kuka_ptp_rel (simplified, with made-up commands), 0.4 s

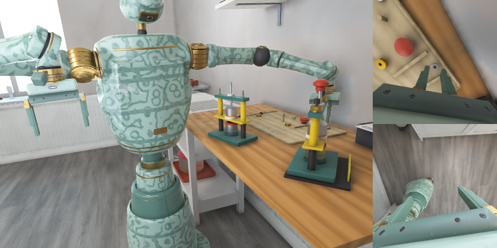R joints 136 81 -119 134 -116 113 -165, 326 -335 1080, 1 0 -100, 0 -100 0, 110. L joints 82 80 -94 59 123 -87 -56, 387 674 920, 0 0 -100, 86 51 0, 28. Torso joints 351. Base. Camera 1028 -303 1241, -86 42 -28, 45 89 -7

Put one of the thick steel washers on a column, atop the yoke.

R: PTP_REL {A1 -0.02, A2 -0.05, A3 0.00, A4 -0.02, A5 0.02, A6 -0.03, A7 0.03}
L: PTP_REL {A1 -0.90, A2 -0.58, A3 -0.23, A4 -0.84, A5 0.13, A6 1.19, A7 -0.36}
